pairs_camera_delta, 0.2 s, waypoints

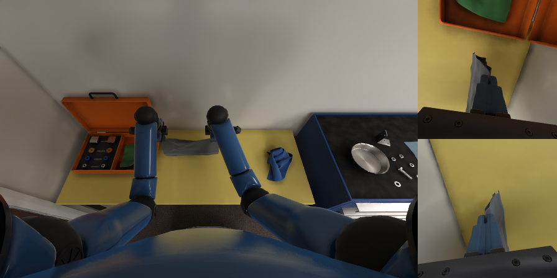R 30 -3 831, 0 36 93, 1 93 -36, 3. L -224 -2 829, 0 36 93, 0 -93 36, 2. Base. Head 0 57. Camera 887, 0 -54 -84

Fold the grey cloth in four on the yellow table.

R: position x=+0 y=-2 z=+1 rotation rx=-0.1 ry=+0.0 rz=+0.0 grip=+3 | L: position x=+0 y=-2 z=+1 rotation rx=-0.1 ry=+0.0 rz=+0.0 grip=-2 | base forward=+0 left=+0 turn_left=+0.0
